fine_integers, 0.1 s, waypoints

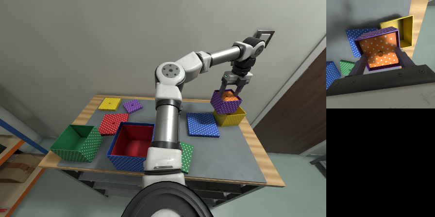R 763 -292 223, -1 1 -100, 20 -98 -2, 76. Base. Camera 252 6 588, 72 6 -69, 8 -100 0
76252,-29210,22337,-31121,-3076,129,7599,0,0,0

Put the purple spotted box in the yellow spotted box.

78053,-35579,21299,-31201,-3088,64,8116,-39,5,-1
